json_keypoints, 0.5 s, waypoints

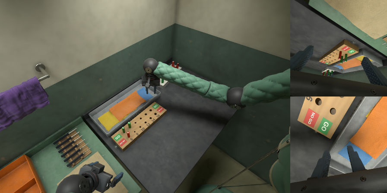R 799 -99 126, 0 1 -100, 71 70 0, 39. L 568 394 186, 23 -53 -82, 92 40 0, 110. Base. Camera 291 411 854, 51 -45 -73, -70 -71 -4
{"right": {"points": [798.7, -100.0, 245.7, 777.6, -120.1, 125.6, 819.5, -78.5, 125.8]}, "left": {"points": [540.4, 457.8, 284.3, 627.2, 420.5, 185.9, 508.3, 368.3, 186.5]}, "base": [0.0, 0.0, 0.000]}

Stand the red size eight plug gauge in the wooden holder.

{"right": {"points": [842.3, -287.0, 246.8, 821.1, -307.5, 126.8, 863.0, -265.9, 126.8]}, "left": {"points": [540.4, 457.9, 284.1, 627.1, 420.6, 185.6, 508.2, 368.4, 186.3]}, "base": [0.1, 0.0, 0.000]}
